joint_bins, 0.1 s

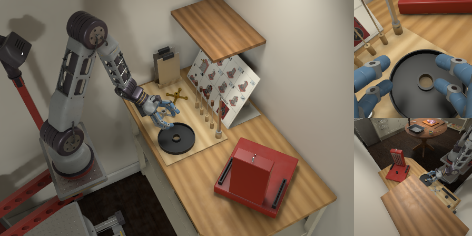R joints -22 28 142 74 -49 84, 749 -9 129, 57 -55 -61, -74 -67 -9, 57, tips 18 -37 147, 18 37 147, -18 37 147, -18 -37 147. Torso joints 391. Base. Camera 336 -1010 1421, 26 59 -77, 89 -45 -5

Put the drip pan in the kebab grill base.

128 136 126 130 123 128 116 128 128 128 128 128 128 128 128 128 128 128 128 128 128 128 128
